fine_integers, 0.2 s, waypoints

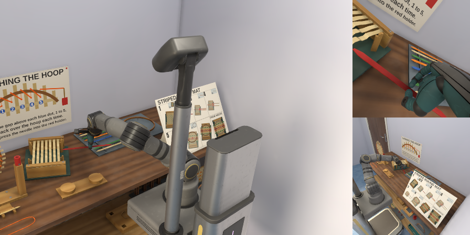R 517 151 63, -1 12 -99, 87 -49 -7, 0, tips 14 30 90, 16 48 91, 5 35 53. Base. Camera -763 869 990, 64 -62 -46, -67 -74 8
51734,15112,6257,-26217,-15218,-838,0,1420,2981,9043,1553,4830,9113,451,3455,5345,0,0,0

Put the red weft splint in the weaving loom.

52166,15971,6181,-26218,-15225,-849,0,1481,3457,8827,1614,4470,8926,448,3453,5354,12,21,4
